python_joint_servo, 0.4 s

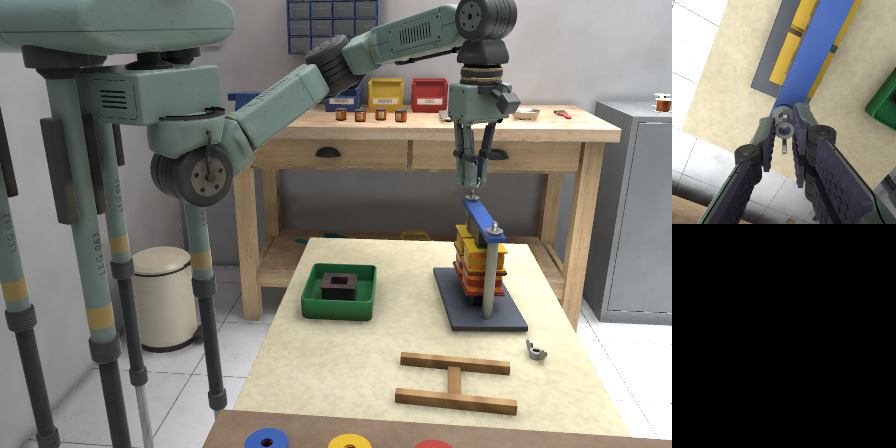R joints -71 116 76 93 63 102 14, 687 155 190, -1 0 -100, -67 -74 0, 15. Torso joints 587. Base. Camera 886 -757 429, -42 84 -33, 90 44 -1
arm.servo_j([-1.231, 2.021, 1.327, 1.617, 1.100, 1.776, 0.245])
arm.gripper.move(0.015)
torso.move(0.587)
base.move(0.000, 0.000, 0.000)

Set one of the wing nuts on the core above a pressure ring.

arm.servo_j([-1.233, 2.016, 1.331, 1.626, 1.105, 1.769, 0.242])
arm.gripper.move(0.009)
